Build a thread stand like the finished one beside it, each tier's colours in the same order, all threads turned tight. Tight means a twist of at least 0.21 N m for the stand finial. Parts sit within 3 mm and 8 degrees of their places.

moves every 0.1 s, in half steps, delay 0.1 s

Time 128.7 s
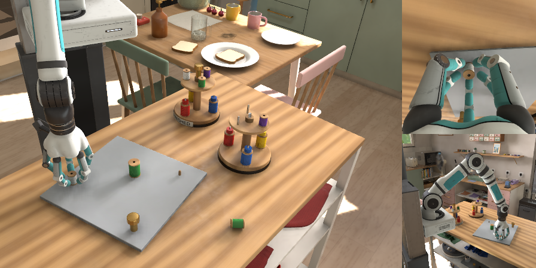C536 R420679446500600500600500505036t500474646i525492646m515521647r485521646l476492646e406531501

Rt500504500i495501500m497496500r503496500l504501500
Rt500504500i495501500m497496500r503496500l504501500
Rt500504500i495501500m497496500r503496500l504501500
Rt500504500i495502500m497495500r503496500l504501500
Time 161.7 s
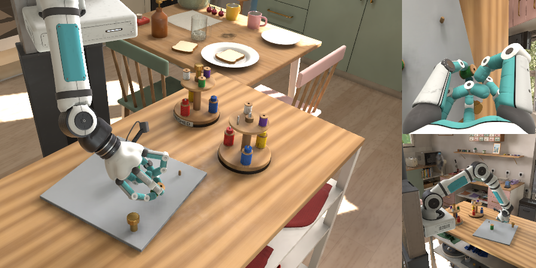C536 R476673431569572498496501400024t500483647i526492608m512518646r488517646l520507593e415546493

R497514501498500466500
R497516501498500468500
R497516501497500475500
R497512501498500485500
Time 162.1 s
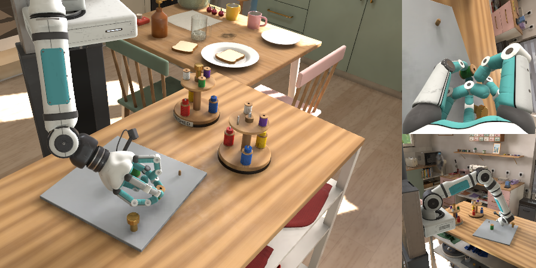C536 R477676431584554497496500400024t500483647i526492608m512518646r488517646l520507593e411555487

R499508502
R498506503
R498508503
R499508502
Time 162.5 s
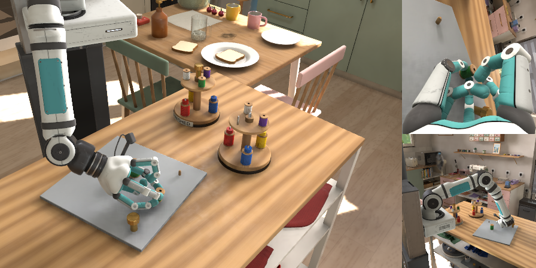C536 R476678431587550496496500400024t500483647i526492608m512518646r488517646l520507593e410559485

R499508502
hold
hold
hold
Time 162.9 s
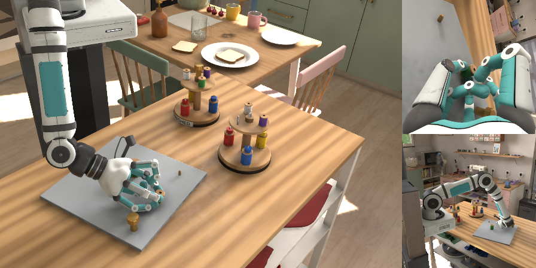C536 R476679431587550496496500400024t500483647i526492608m512518646r488517646l520507593e410561485

hold
hold
R500496500
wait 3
Rt500495500m502502500r498502500
hold
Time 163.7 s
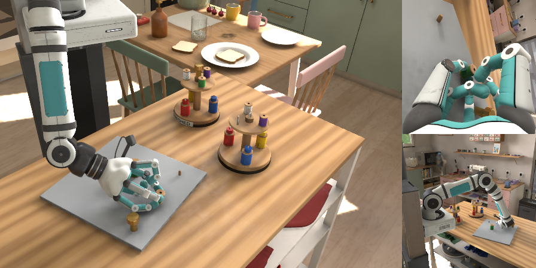C536 R477679431587550496496500400024t500483647i526492608m512518646r488518646l520507593e410561485

Rt500495500
Rt500495500m502502500r498502500
Rt500495500m502503500r498502500
Rt500495500m503503500r498503500
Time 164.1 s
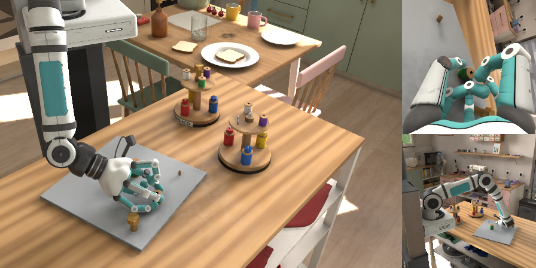C536 R477679431587550496496500400032t500476647i526492608m514520646r486520646l520507593e410561485

Rt500495500m503504501r497503501
Rt500495500r497504501
Rr496504501
Rt500499499
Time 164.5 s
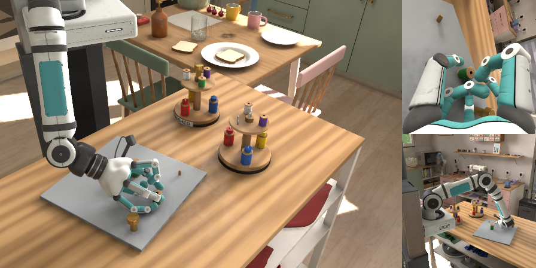C536 R477679431587550496496500400042t500470647i526492608m517524646r485522646l520507593e410561485

Rr495503501
Rt500501499r494503501
R497498501t500502499r493503502
R492492502t500501499r493503502
R485482502t500499500r493503502
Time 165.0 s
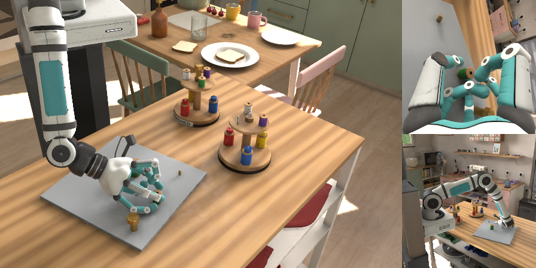C536 R477679431586550496496499400043t500471646i526492608m518525647r483524646l520507593e410561485

R475464503
R467450503502500501500t500500501r502500499
R466444502501500506500t500501500r505499499
R470446503499498509500r505498499
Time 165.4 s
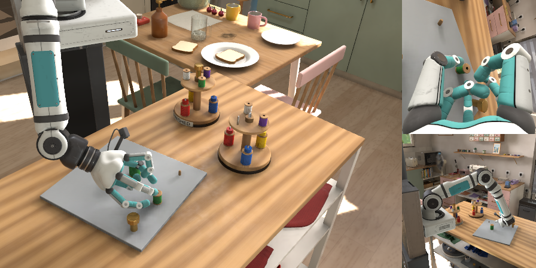C536 R472672431586550496496500400048t500470646i526492608m518525647r477527648l520507593e407554487

R482454503501496517500
R496466502502494527500t500499501
R507474500501494533500
R510480499499494535500
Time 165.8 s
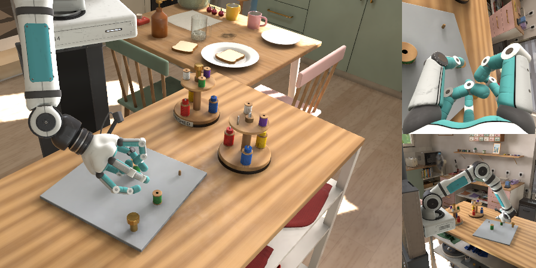C536 R468663431579561499498500400044t500471646i526492608m518525647r482525647l520507593e406543492

R512482500501492533500t500501499
R512484500501492533500
R512486500498494534500
R513486501498494534500
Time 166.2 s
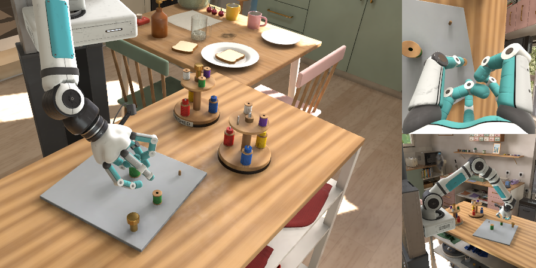C536 R470660431561579502503500400044t500471646i526492608m518525647r482525647l520507593e411537497

R513486501498492534500t500499501
R513488501498492534500
R513488501496494533500
R513490501496494533500t500501499
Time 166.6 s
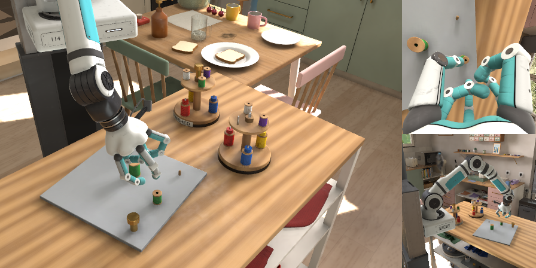C536 R472658431539592504509500400044t500470646i526492608m518525647r482525647l520507593e418535501

R515490502496494533500
R513490501496494533500
R512490500496494528500
R509492501497494524500t500499501
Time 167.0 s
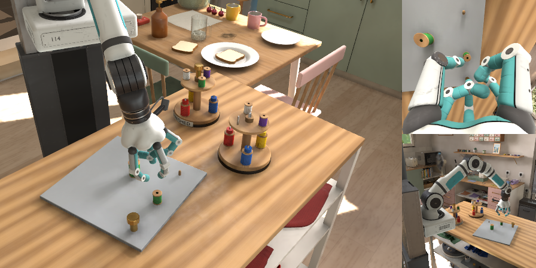C536 R475656431515599502513500401044t500471645i526492608m518525647r482525647l520507593e425536504

R506494501497496520500
R503496502497498512500t500500501
R500496500499500506500t500501499
hold
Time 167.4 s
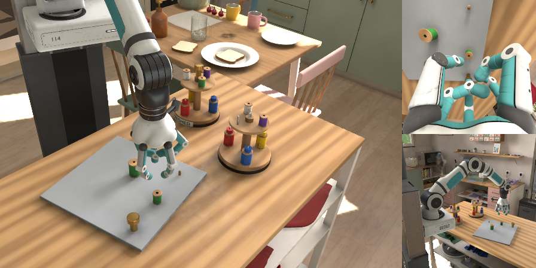C536 R477656431501600500516500401044t500470646i526492608m518525647r482525647l520507593e430539504

hold
hold
Rt500497502i501500504m502503501r499502501l499499506
Rt500482506i509497521m510514505r490514504l484495533
Rt500461506i532490537m523531505r478531504l444482556
